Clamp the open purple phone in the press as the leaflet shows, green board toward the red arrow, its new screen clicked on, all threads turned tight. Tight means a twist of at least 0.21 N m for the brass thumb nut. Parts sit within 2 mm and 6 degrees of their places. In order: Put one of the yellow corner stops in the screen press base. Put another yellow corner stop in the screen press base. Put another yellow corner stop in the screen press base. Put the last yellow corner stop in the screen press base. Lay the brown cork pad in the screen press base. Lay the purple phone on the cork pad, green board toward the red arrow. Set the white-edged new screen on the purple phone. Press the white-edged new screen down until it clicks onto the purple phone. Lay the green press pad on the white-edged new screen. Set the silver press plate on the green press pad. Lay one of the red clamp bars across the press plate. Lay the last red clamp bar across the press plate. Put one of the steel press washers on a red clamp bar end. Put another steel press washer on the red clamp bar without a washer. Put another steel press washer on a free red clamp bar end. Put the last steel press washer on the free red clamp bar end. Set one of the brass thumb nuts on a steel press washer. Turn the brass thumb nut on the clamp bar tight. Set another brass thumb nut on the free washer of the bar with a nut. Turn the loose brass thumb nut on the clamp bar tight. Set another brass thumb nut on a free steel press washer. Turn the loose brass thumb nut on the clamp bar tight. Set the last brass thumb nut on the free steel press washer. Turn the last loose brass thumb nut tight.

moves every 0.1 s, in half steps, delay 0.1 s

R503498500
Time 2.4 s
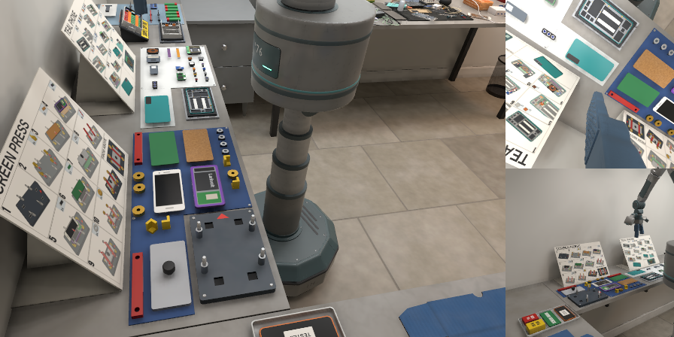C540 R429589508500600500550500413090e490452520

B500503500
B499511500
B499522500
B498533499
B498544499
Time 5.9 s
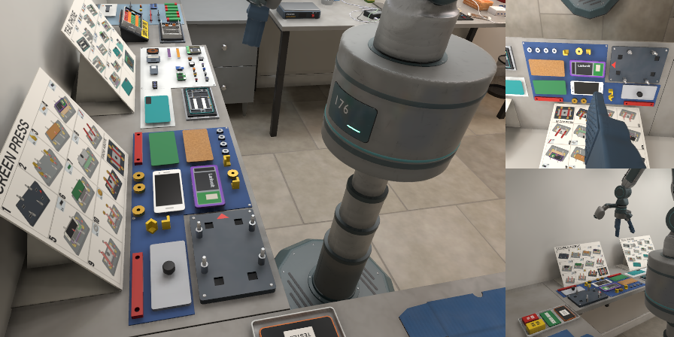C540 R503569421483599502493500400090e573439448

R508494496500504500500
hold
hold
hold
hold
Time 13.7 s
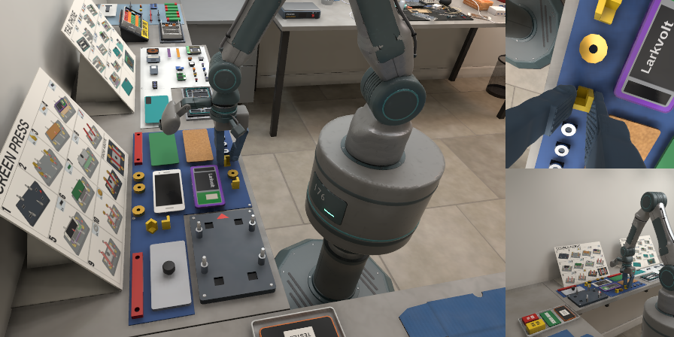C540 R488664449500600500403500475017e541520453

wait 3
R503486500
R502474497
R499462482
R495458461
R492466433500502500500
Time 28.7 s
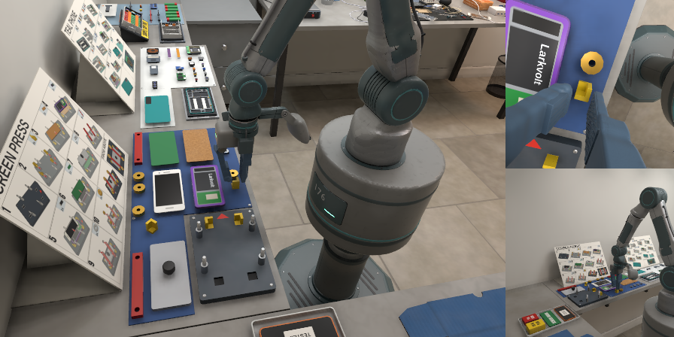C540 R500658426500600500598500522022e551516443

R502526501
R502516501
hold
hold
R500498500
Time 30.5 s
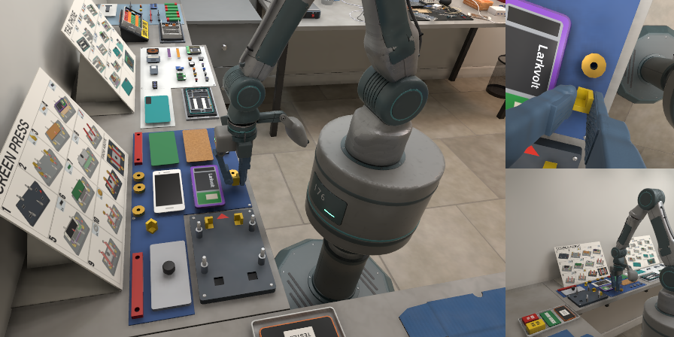C540 R500659426501600500597499522017e549517443

R495414471
R490430444
R485460412
R487484388
R494498375498500499500
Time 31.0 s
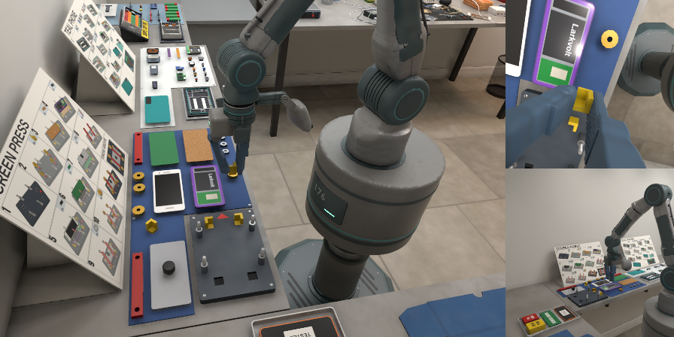C540 R498643412501600501598499522017e560512443

R502498372
R515498372497500498500
R526498373
R538500377
R546502383
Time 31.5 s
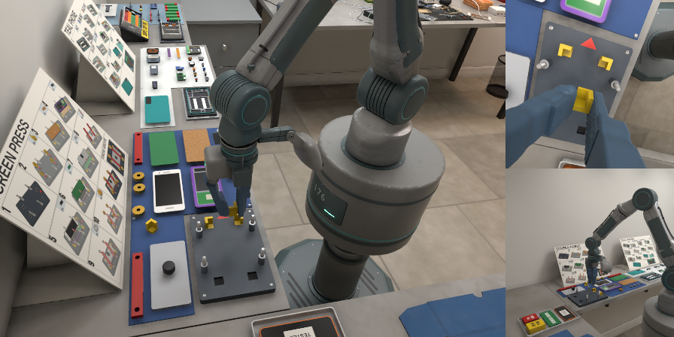C540 R501642380502600501598498522017e556517428

R546518399
R541536418497500498500
R530562449
R516574477
R507566495
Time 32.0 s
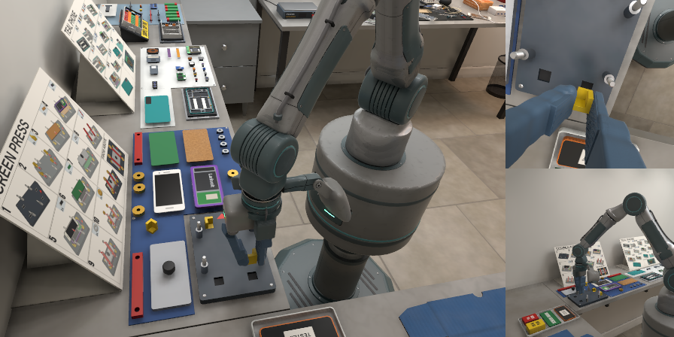C540 R511652359503600501598497522017e555523415

R502542501
R500518503
hold
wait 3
R503500502
R505502504502500501500
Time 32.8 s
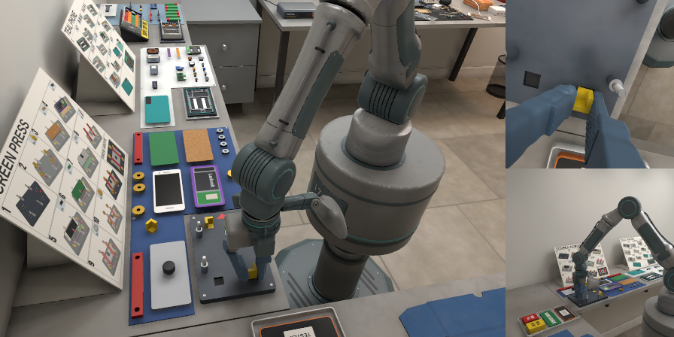C540 R511660358503600500598497522017e552527410

R505504504
R503506502
R502508501
R502508501
R500506503
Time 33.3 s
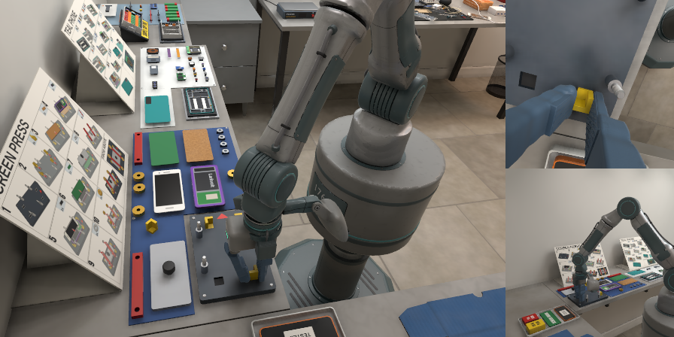C540 R512661358502600501598498522017e551528409

hold
hold
R500498503500500500510
R500498503500500500505
hold
hold
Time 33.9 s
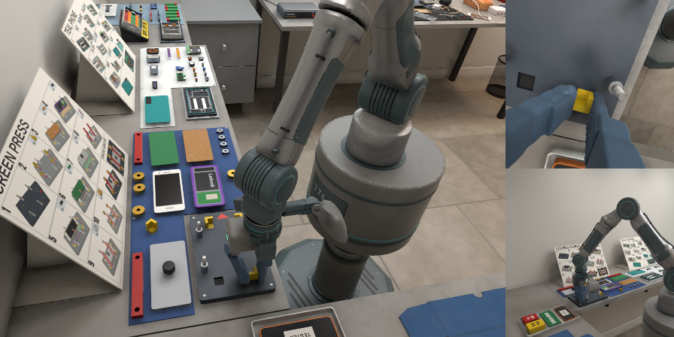C540 R512662358502600500598498522019e551528408

R502496501
hold
hold
hold
hold
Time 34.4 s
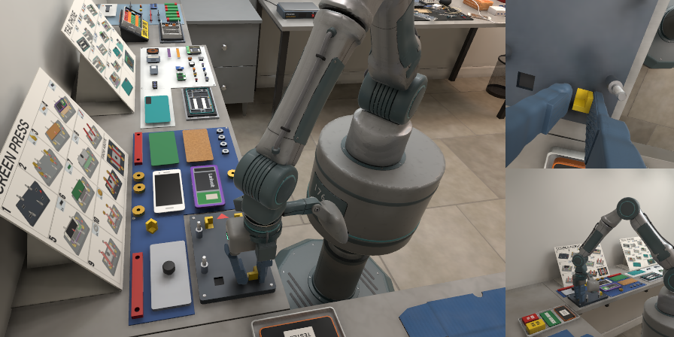C540 R512662358502600500598498522022e551528408

hold
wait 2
R500486503
R500470503
R500438503
R496414505500502500500
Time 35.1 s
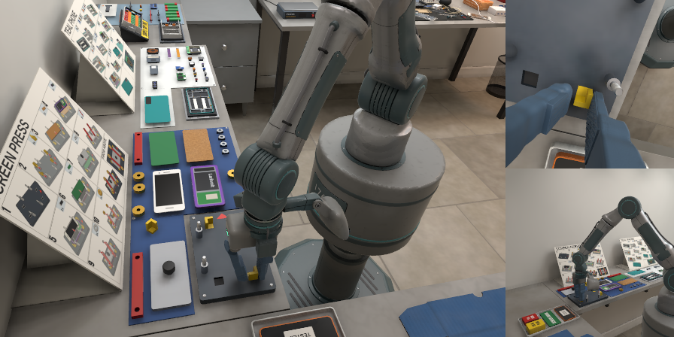C540 R512659358502600501598498522022e552527410

R475408516500510500500
R448422528500520500500
R414452544500534500500
R391478557499544502500
R378494567500550500500
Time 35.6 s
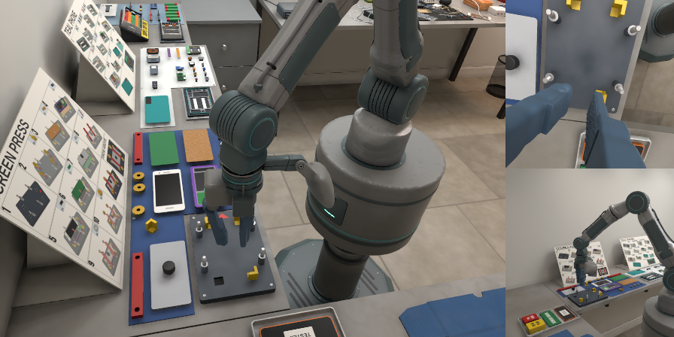C540 R499641365502600500600498504022e554521419

R374498569502552501500
R374500569503552502500
R376502568502552504500
R388516562502546504500
R406534551500538503500
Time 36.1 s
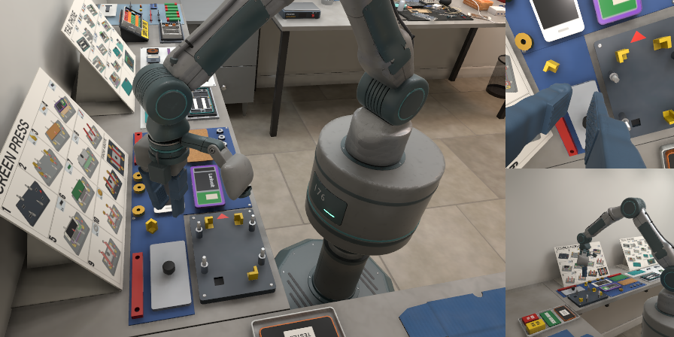C540 R467641381501600499592498460022e538527424

R440560534500526503500
R468576518500514503500
R489566507
R499544502
R502518501500500503500
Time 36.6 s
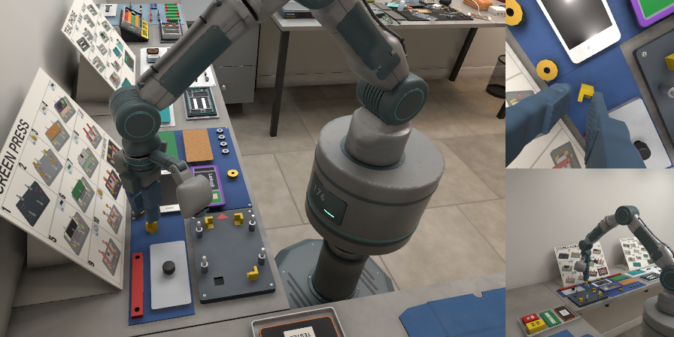C540 R455656387501600500584499446022e525538424

hold
hold
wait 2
R506504499
R510510497500498500500
R507520498
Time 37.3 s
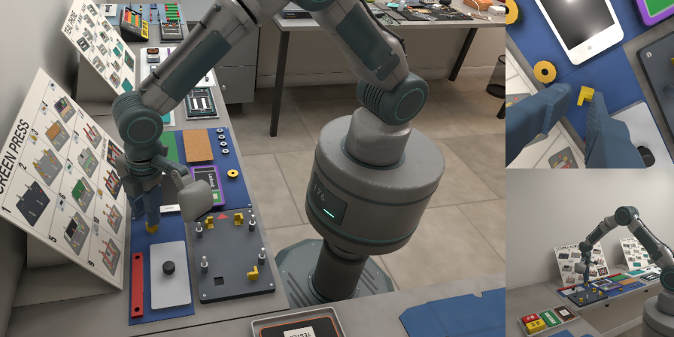C540 R455658387500600500584500446022e525538423

R504524498
R503528500
R501532498
R500532500
R500532500500500500490
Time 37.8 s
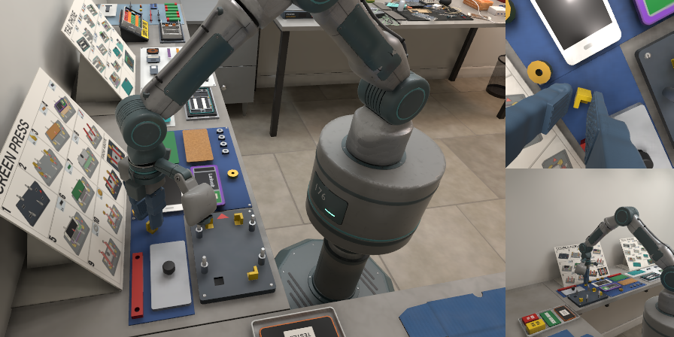C540 R456659387500600500584500446022e524539422

hold
hold
hold
R502532501
hold
hold
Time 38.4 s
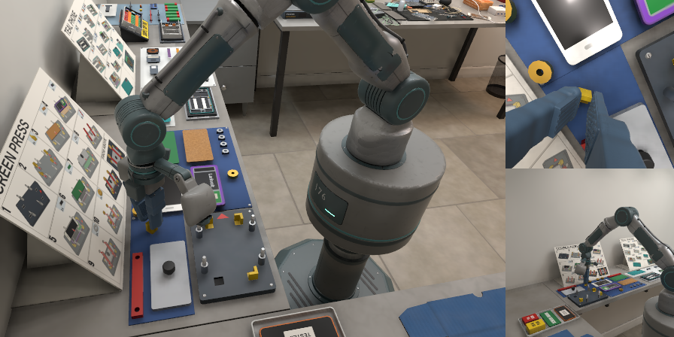C540 R456659387500600500584500446012e524540422

R502532501498500499510
hold
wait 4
R502526501
R503518500
R503510500
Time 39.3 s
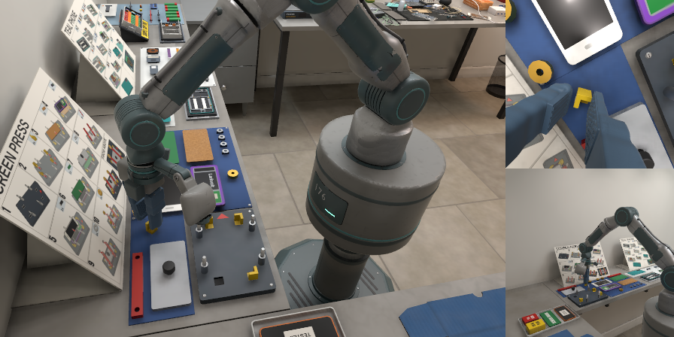C540 R456659387500600500584500446022e524540422

R503500500
R504494501
R504488501
hold
hold
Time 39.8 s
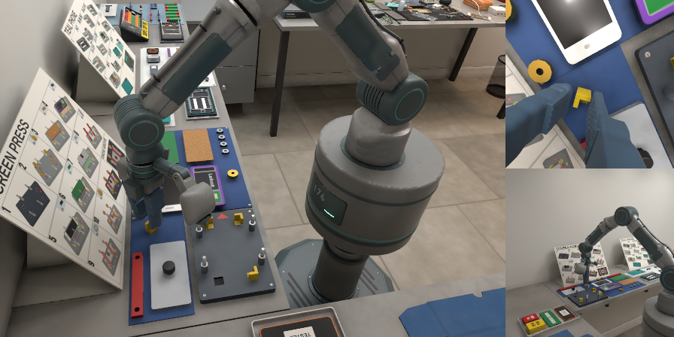C540 R456658387501600500584499446022e525539423

hold
hold
R502500501
R502504501
R500510500
R501516498
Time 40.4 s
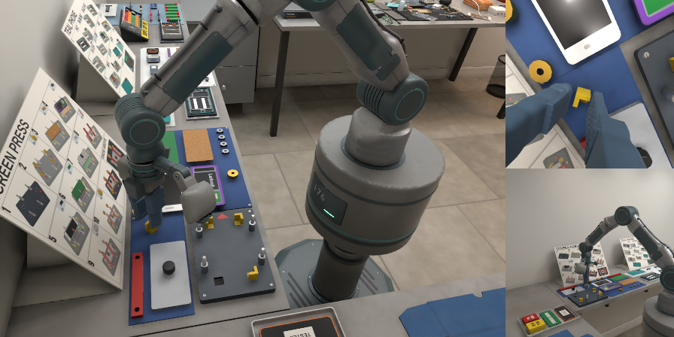C540 R456659387500600500584500446022e525538423

R501518498
R503516500
R502512501
R502508501
hold
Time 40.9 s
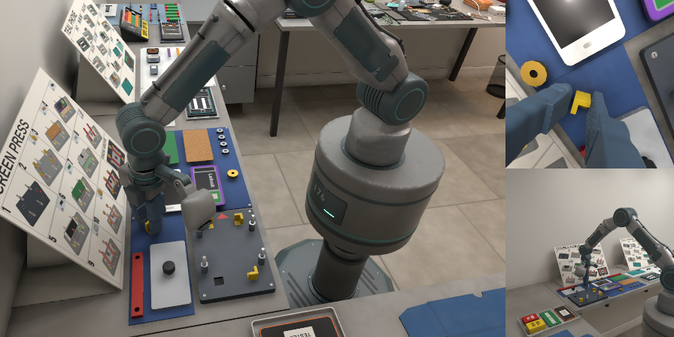C540 R456663386500600500584500446022e523540422

hold
R502498501502500501490
hold
R500498500
hold
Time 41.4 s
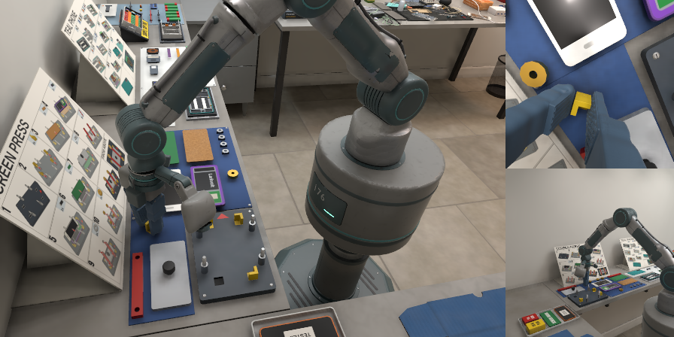C540 R456663387500600500584500446017e523541422

hold
hold
R502484501
R502466501
R503436500500498500500
R504416498500494500500
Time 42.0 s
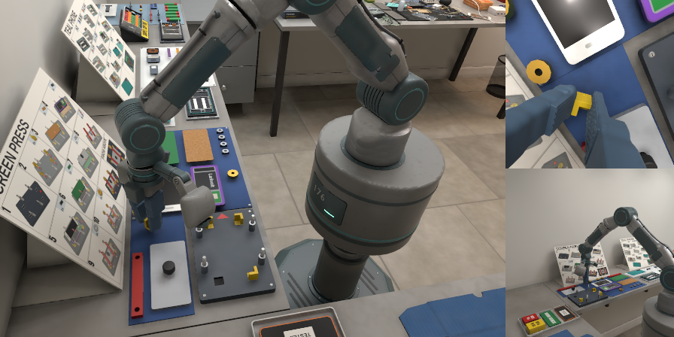C540 R456659387500600500584500446017e524539422

R513414490500478500500
R525430481498456499500
R540456468501430498500
R549480460501410498500
R556494455501398498500
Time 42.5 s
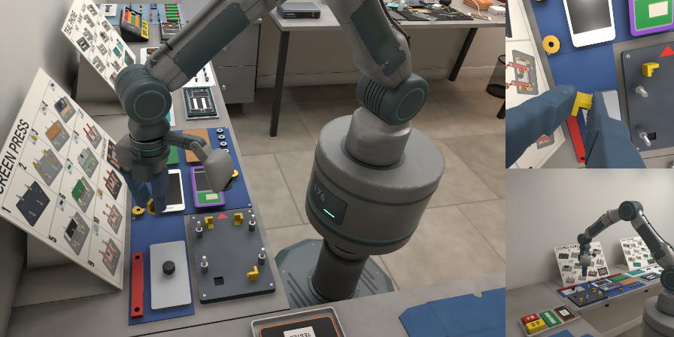C540 R462643382500600500598500482017e533531424

R559498455500394497500
R559498455501394498500
R559498455501394498500
R556498455500394500500
R556496455500394500500
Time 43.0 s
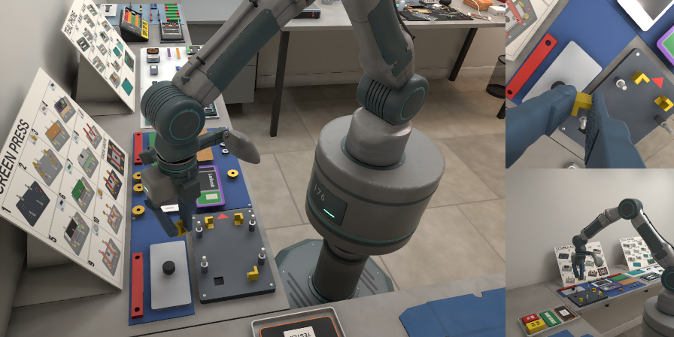C540 R476643370501600502572498569017e540529419

R557498456500394500500
R557502456501398498500
R550518463500412500500
R538536471500430500500
R524560483500456500500
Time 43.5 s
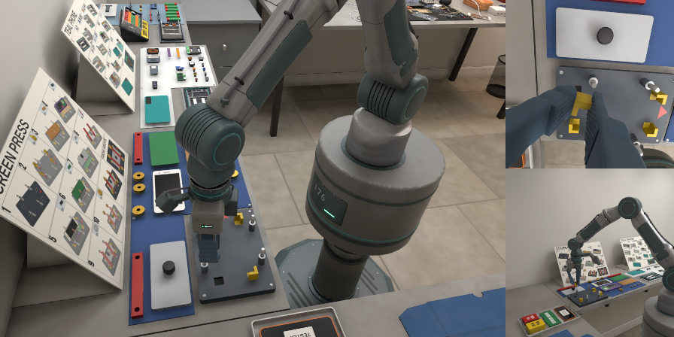C540 R490645359499600502494498600017e546527414

R512572494500476500500
R506560499
R502536501
R502514504
R500504503
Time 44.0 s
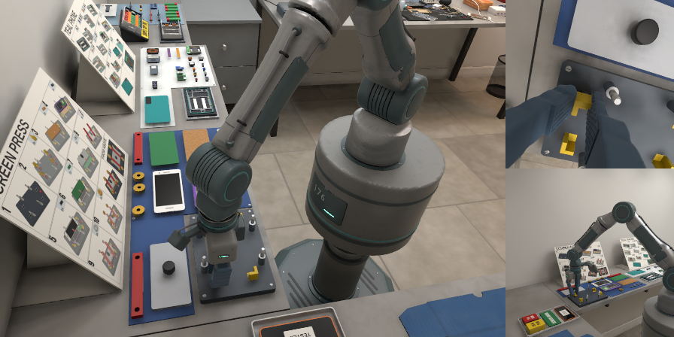C540 R492659357499600502478497597017e543532408

hold
hold
R502500501
R500502503
R500504503
R500506503
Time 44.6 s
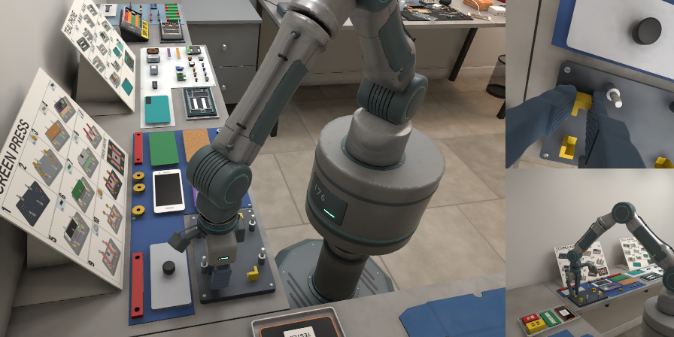C540 R492660357499600502478497598017e543533408

R503508502
R503510502
R503512502
hold
R503512502501500498500
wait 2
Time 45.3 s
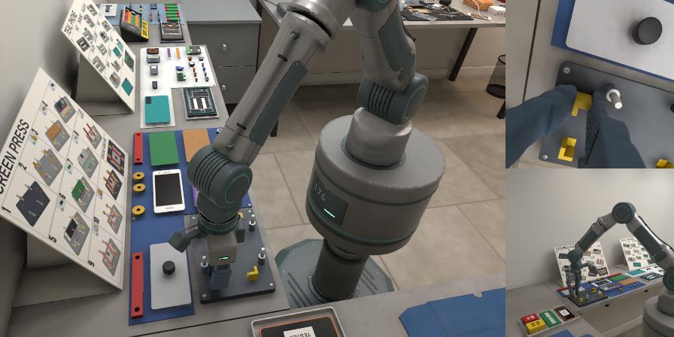C540 R492661357499600501478498598017e543533408

R502510501
R502506501
R500500503
R500496503
R500492503
R502490501499500502500
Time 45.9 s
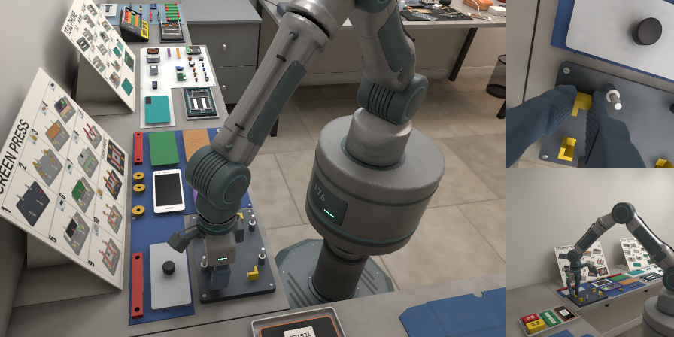C540 R492661357499600502478498598017e542533408

hold
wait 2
R500498503
R503502502
R503504502
R502506501501500498500
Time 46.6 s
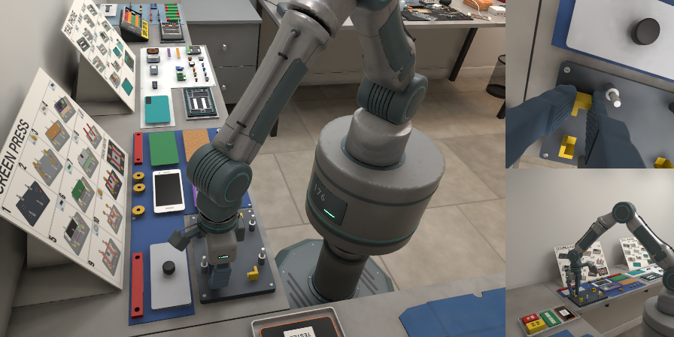C540 R492660357499600502478498598017e543533408

R502508501
R502508501
R500506503
R500500503
hold
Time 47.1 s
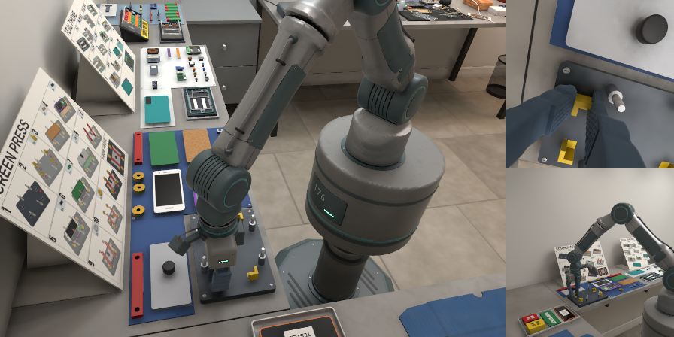C540 R492662357499600502478498598017e542534407

hold
R500498503500500500510
R500498503500500500505
hold
R500496503
R500496503
hold
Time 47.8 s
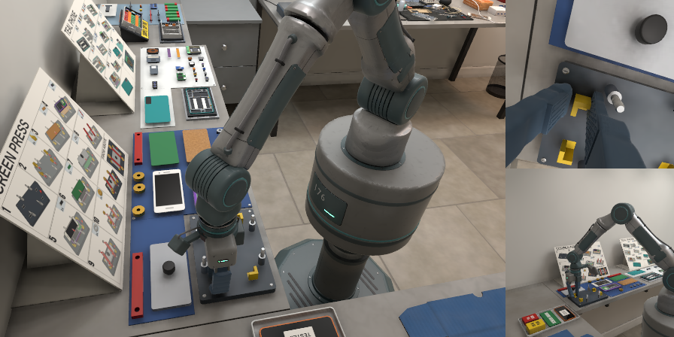C540 R492662357499600502478498598022e542534407

hold
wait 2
R502486501
R502468501499500502521
R500436503
R500410503500502500540
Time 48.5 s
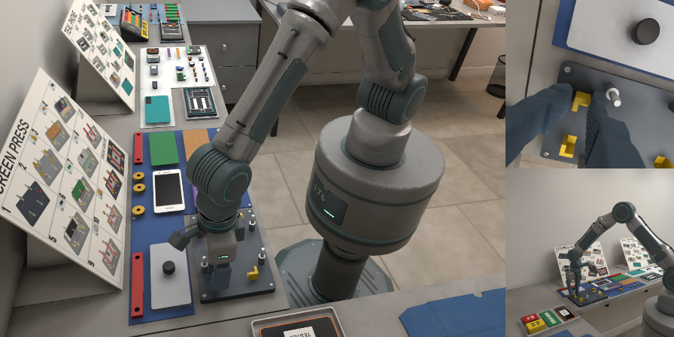C540 R492658357499600502478498598022e543533408

R498394509501510498540
R495396519501522498532
R489422540501548498500
R485454562503574500500
R481482576504594498500
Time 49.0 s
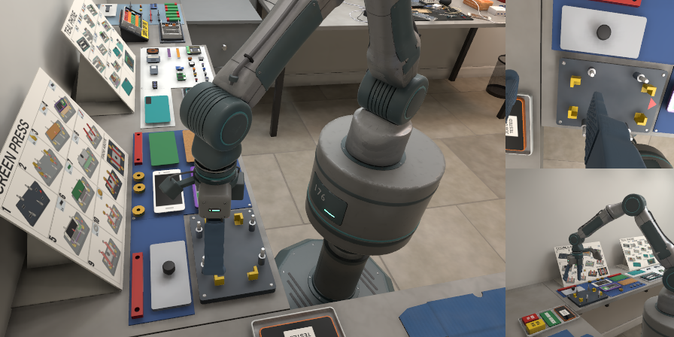C540 R491635363500600502502498600075e550524417

R480492584504602498500
R479498585502606497500
R480498586502606497500
R480498586502608497500
R482498585502608497500
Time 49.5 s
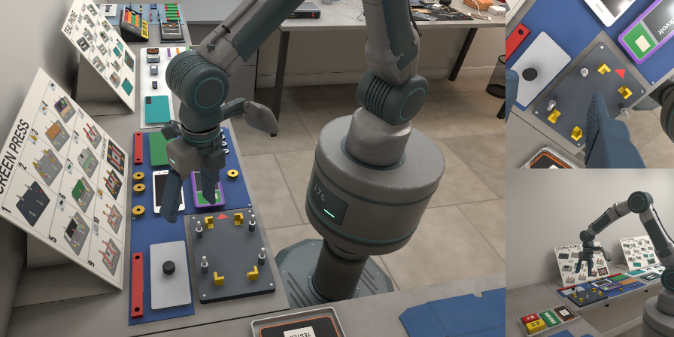C540 R485634384505600503581495559075e549520427

R480498584502606497500
R480498584501606496500
R478498582501606496500
R480498584500606497500
R478498582500606497500
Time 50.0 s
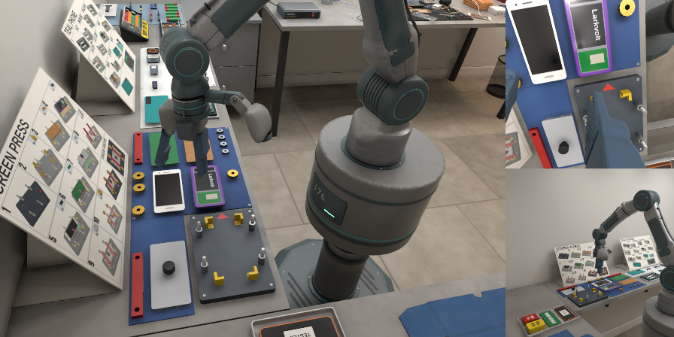C540 R479634405509600497594491467075e547519437

R478496582498608499500
R478496582498608499500
R478496582497606500500
R478498582497606500500
R478498582497606500500
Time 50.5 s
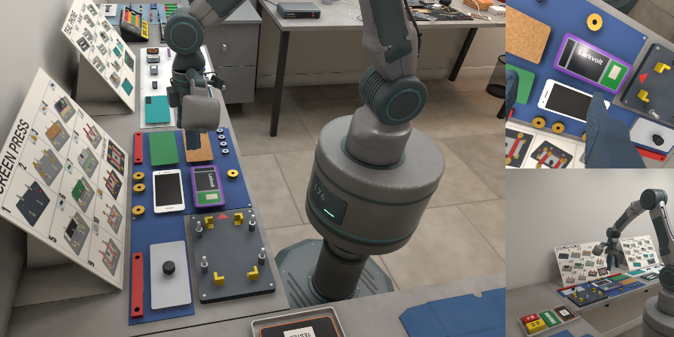C540 R472634426503599488527488404075e547517448

R477498584497606500500
R477498584499606502500
R477498584499606502500
R477498584499606504500
R478504582499602504500
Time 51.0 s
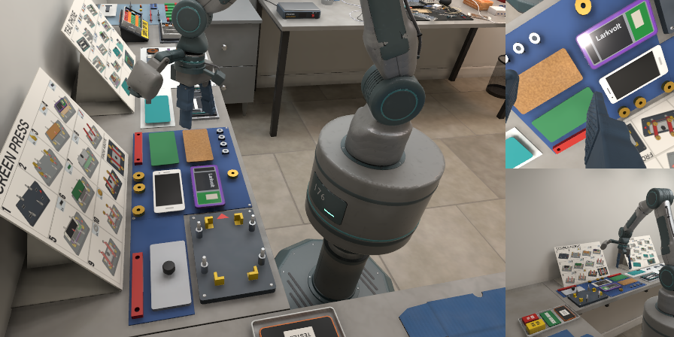C540 R465634448491599488437485424075e549516456

R482514575500594503500
R487544556502572501500
R492574537503546502500
R498596516503522502500
R502598504
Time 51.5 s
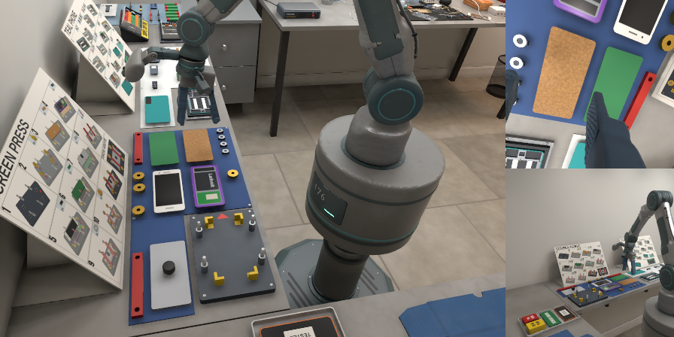C540 R461646463484599496404483477075e544518460

R506576499
R504544498
R503516500
R504504498500500500500
hold
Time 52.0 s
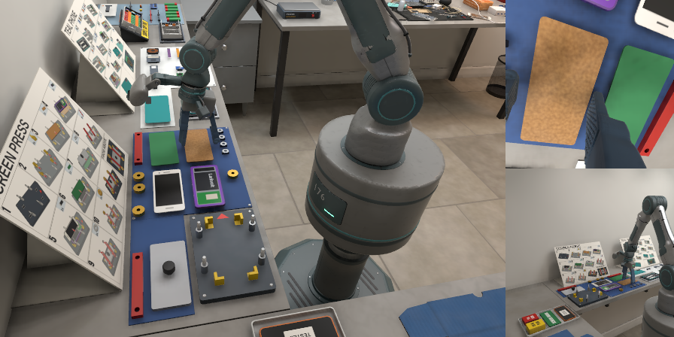C540 R461660463483599497404483478075e534524461

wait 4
R504496498
hold
hold
hold
R497502500
R496506502
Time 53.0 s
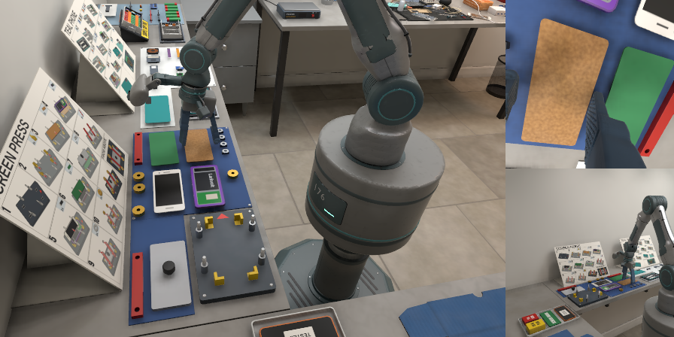C540 R461660463483599496404483478075e534524461

R496512502
R498514499
R501512498
R501506498
R503502500
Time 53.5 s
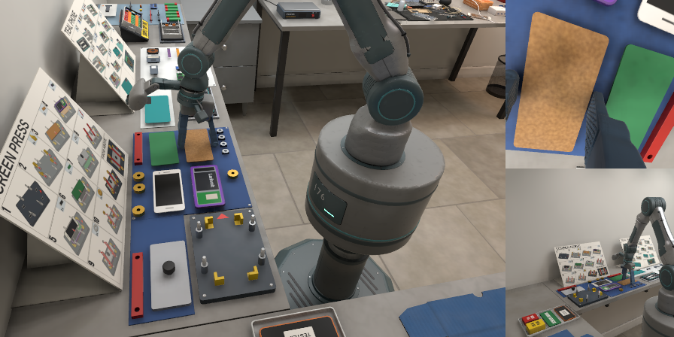C540 R460663463484599496404483478075e531526461

hold
hold
R503496500500500500493
hold
hold
hold
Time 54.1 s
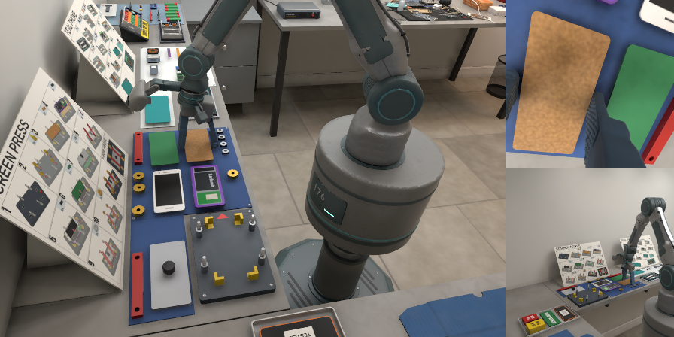C540 R460664463484599496404483478075e531526461

hold
hold
R503484500
R503468500
R502442497
R505424491
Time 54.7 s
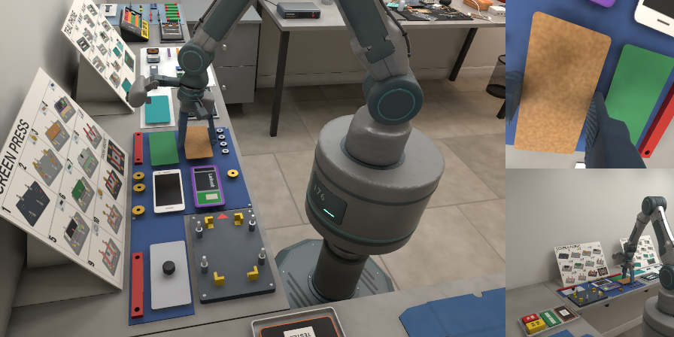C540 R460660463484599496404483478070e532525461

R509420472
R516434447
R524460417
R532482398
R536496386
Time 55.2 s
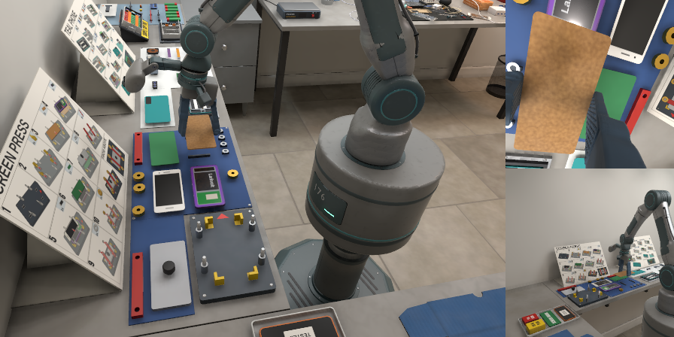C540 R464645450483599497404483478070e544518456

R536498383
R537498382
R537496382
R539498383
R537498384
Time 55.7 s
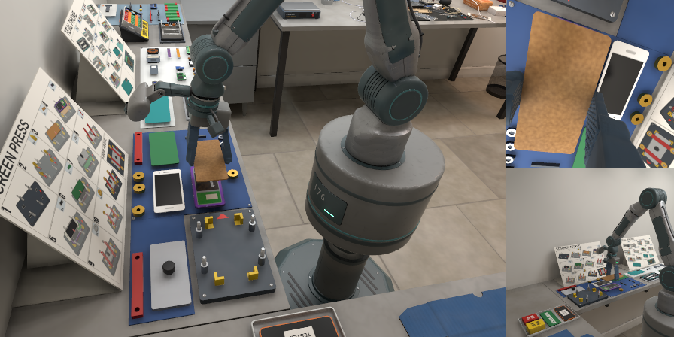C540 R473645421483599497404483478070e550516445

R536500383
R536500383
R536500383
R535498385
R534508392
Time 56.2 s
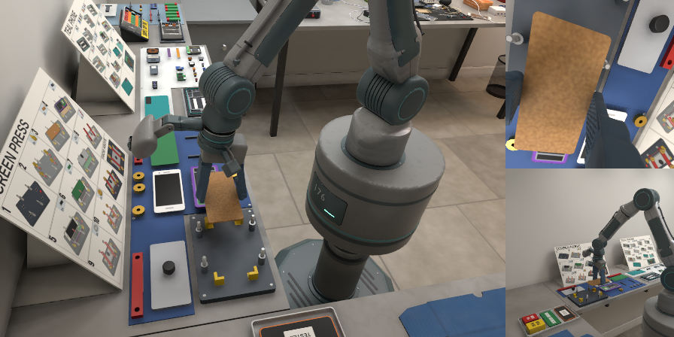C540 R483645391483599498404483478070e552517433

R529520405
R520540432
R514552460
R507548485
R504532498
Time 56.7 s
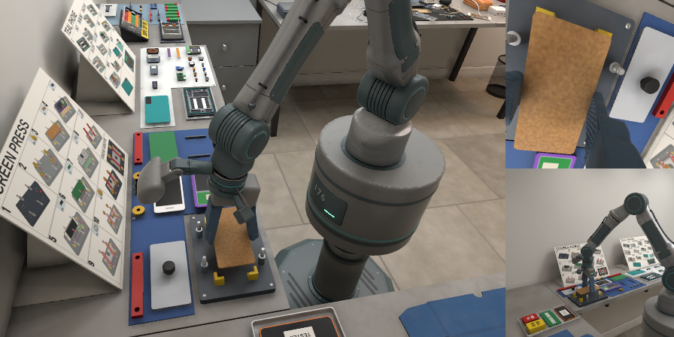C540 R489654372483599498404483478070e550522420

hold
R500502503
hold
hold
R502498501
hold
